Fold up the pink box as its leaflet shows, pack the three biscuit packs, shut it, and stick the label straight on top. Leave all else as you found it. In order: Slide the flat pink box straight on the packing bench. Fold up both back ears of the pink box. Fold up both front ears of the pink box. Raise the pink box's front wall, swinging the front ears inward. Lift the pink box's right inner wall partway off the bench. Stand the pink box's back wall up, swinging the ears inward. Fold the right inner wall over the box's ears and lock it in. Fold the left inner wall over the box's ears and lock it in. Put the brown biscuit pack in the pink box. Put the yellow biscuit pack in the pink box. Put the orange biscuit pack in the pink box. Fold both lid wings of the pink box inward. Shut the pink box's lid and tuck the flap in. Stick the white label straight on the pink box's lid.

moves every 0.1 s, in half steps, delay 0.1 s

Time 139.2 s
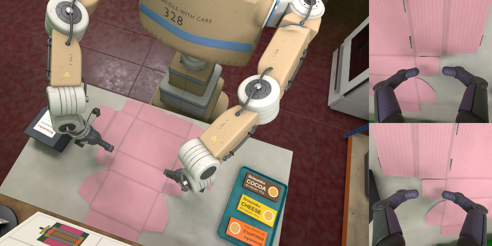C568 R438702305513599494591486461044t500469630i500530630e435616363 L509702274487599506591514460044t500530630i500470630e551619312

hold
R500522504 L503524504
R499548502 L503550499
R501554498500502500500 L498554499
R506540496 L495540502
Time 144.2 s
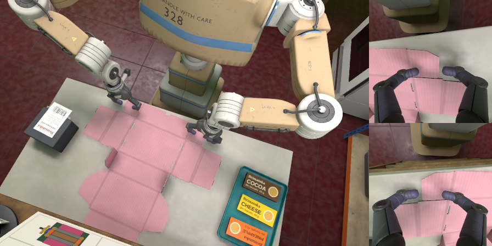C568 R458712349513599495591486460044t500469630i500530630e407623381 L528712318487599506591514461044t500530630i500470631e585622303

R518496495 L484496510
R515478496498500499500 L487478509
R511462496496500494500t500501501 L490462506502502505500
R511454496493500488500 L490456506505502513500
R513456495490500480500t500504499 L488456507510500520500
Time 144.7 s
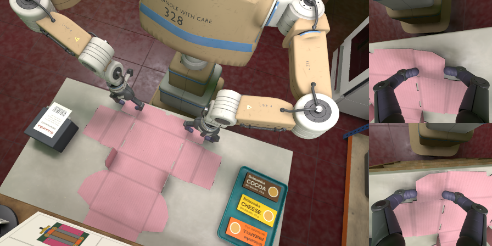C568 R460709348515599493590484461047t500466631i500530630e409623379 L526709319486599506590516460047t500534631i500470631e583622303

R515460496489500472500t500506498 L485458508513500529500t500495499
R518462495485500466500t500507498 L484462510515500534500t500494499
R519466494484500463500 L484468510516500537500t500493499
R521470493485500466500t500508499 L480472513516500535500t500492499
R528472489487500471500 L473472514515502529500
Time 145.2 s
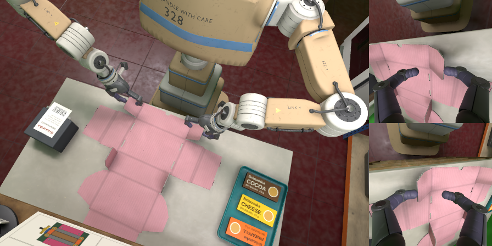C568 R464699346538591483583458463044t500469628i500530630e399623391 L522699321461591516583542464045t500532629i500470631e599622304

R536478486490500480500t500507502i500491500 L464478518510502520500t500492502i500510500
R545488482t500503502i500489500 L455486523504500511500t500497502i500511500
R550500480i500495500 L450500525i500505500
R553514479t500499503i500496500 L450516525t500501503i500504500
R547526481t500496501i500498499 L455526523t500504501i500501499
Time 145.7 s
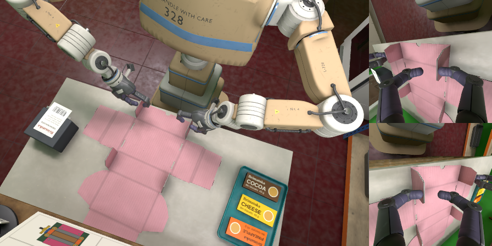C568 R474697342548585479578447466028t500477629i500522630e399627392 L512697325452585521578553466029t500523629i500478631e599625304

R541536484t500499499i500495498 L462534519t500501500i500506498
R532540489 L470542516t500500499i500505498
R526544493t500504499i500494498 L478544514t500496499i500507498
R518540495t500504500i500494499 L484540510t500496499i500505498
R508520497t500504500i500495499 L493520505t500496500i500505499
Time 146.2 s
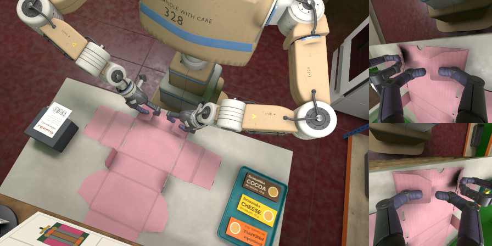C568 R483707338549585479578447466021t500478628i500515628e406634384 L503707329452585521578553466021t500522628i500485628e589633305

Rt500502502i500505502 Lt500498502i500495502
R504504500t500501503i500506503 Lt500499503i500494503
Rt500501503 Lt500499503
R504492500500500500500t500495503i500507501 L498492504500500500500
R504468500501500503500t500494503 L499462502499500497500t500499502
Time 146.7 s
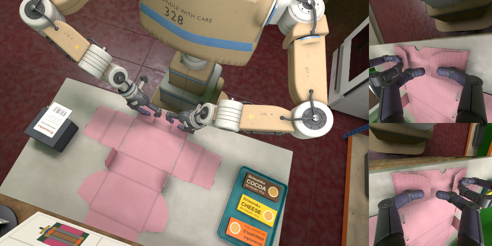C568 R483708338547586479578448465022t500480630i500518631e407635384 L503708329453586520578552466022t500520630i500482630e588634305

R502440501502500505500t500494502 L501432498497498492500
R497420505504500511500 L502414496499494488500
R492422512507500517500t500499499i500501500 L496422494504486487500t500500499
R484446519513500524500t500501498 L485452486513468486500
R474470525515500529500t500502498e531434468 L475480479522452486500e472484502
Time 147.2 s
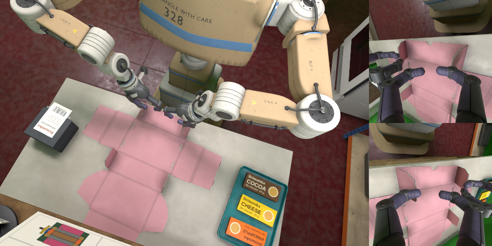C568 R482693339538591482583458463033t500473632i500524631e409624379 L502692328459589518585545473021t500519631i500481631e584623303

R468488529516500532500e535436468 L468494478528446489500
R467500531516500532500e540440473 L468500478527446491500e485502504
R469510532516500532500e544450473 L468504480527444491500e478516505
R473520529513500529500t500505500i500495500e541466475 L468504478528444489500
R483534521507500517500e533488483 L468504478528444489500
